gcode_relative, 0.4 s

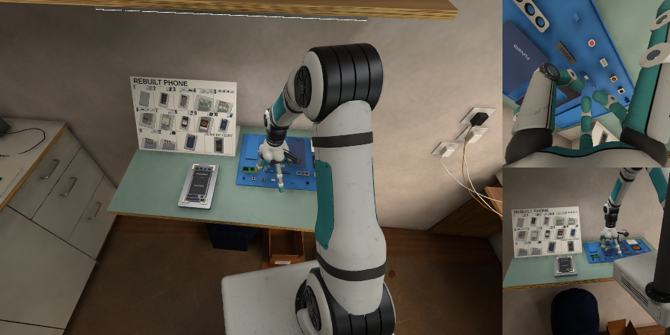R 586 -8 52, 5 -1 -100, 25 97 0, 21, tips 0 -18 132, 113 -37 129, 11 15 132, -11 15 133, -113 -37 129. Base. Camera 16 174 817, 60 -10 -80, -17 -99 0

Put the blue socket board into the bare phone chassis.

G91 G1 X-0.4 Y-0.9 Z-15.6 A-0.1 B0.1 C-0.5 S16.7
M100 (thumb) 0.0 1.5 0.0
M100 (index) -1.2 0.0 -0.3
M100 (middle) -0.6 -0.7 -0.4
M100 (ring) 1.5 -1.4 -1.3
M100 (little) 1.2 0.0 -0.4
